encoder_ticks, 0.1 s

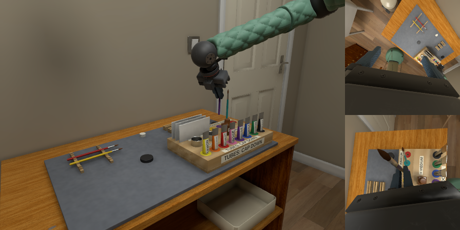R joints 61 75 -87 118 51 -103 150, 560 -564 197, -12 -59 -80, -98 21 -1, 7. L joints 106 20 -90 82 -76 97 -117, 840 -36 625, 0 0 -100, 0 -100 0, 110. Torso joints 873. Camera 327 302 403, 44 -84 -31, -89 -45 -3
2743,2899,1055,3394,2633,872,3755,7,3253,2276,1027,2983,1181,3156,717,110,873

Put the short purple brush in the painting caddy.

2737,2888,1020,3376,2611,893,3768,4,3253,2276,1027,2983,1181,3156,717,110,873
